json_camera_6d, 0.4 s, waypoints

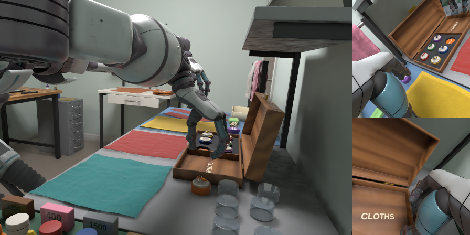R 80 84 688, -6 97 22, 77 18 -61, 59, tips 21 18 153, 30 98 155, 6 98 155. L 80 -132 1217, -5 97 22, -74 -19 65, 119, tips 22 14 152, 30 -130 154, 6 -130 154. Camera 1096, 6 -97 -22
{"right": {"position": [0.080, 0.084, 0.688], "rotation": [0.638, -0.132, 0.758, 0.768, 0.181, -0.615], "gripper": 0.059, "thumb": [0.021, 0.018, 0.153], "index": [0.030, 0.098, 0.155], "middle": [0.006, 0.098, 0.155]}, "left": {"position": [0.080, -0.132, 1.217], "rotation": [-0.675, 0.125, -0.727, -0.736, -0.186, 0.652], "gripper": 0.119, "thumb": [0.022, 0.014, 0.152], "index": [0.030, -0.130, 0.154], "middle": [0.006, -0.130, 0.154]}}

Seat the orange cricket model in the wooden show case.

{"right": {"position": [0.067, 0.115, 0.612], "rotation": [0.844, -0.065, 0.532, 0.533, 0.213, -0.819], "gripper": 0.060, "thumb": [0.021, 0.019, 0.153], "index": [0.030, 0.098, 0.155], "middle": [0.006, 0.098, 0.155]}, "left": {"position": [0.080, -0.132, 1.217], "rotation": [-0.675, 0.125, -0.727, -0.735, -0.186, 0.651], "gripper": 0.119, "thumb": [0.022, 0.014, 0.152], "index": [0.030, -0.130, 0.154], "middle": [0.006, -0.130, 0.154]}}
